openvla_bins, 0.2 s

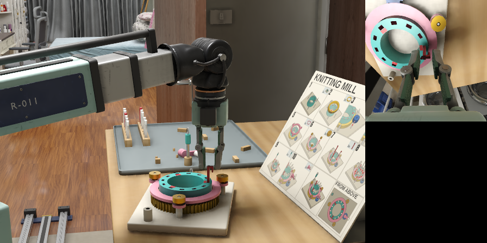R 59 85 1157, 1 97 25, 99 3 -15, 21. Base. Camera 479, -1 -97 -24

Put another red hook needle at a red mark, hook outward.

120 109 143 128 112 124 55 128 128 128
